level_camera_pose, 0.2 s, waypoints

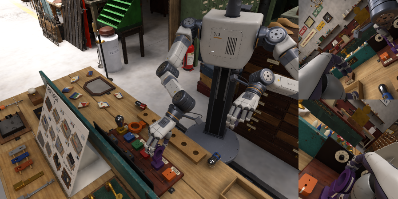R -7 678 541, -25 94 -22, -72 -33 -61, 53, tips 15 13 124, 24 81 125, 6 81 125, -10 43 56, -22 42 51. L 296 601 592, -29 87 -41, 61 49 62, 45, tips 15 -17 124, 24 -77 126, 7 -77 125, -10 -40 66, -22 -39 59. Base. Camera 794, -3 61 79, 100 6 0
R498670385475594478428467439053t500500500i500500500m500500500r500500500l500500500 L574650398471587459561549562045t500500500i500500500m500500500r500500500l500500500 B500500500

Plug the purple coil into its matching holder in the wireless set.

R498671386474594480428467439039t501515498i499492499m500493498r500499500l501500500
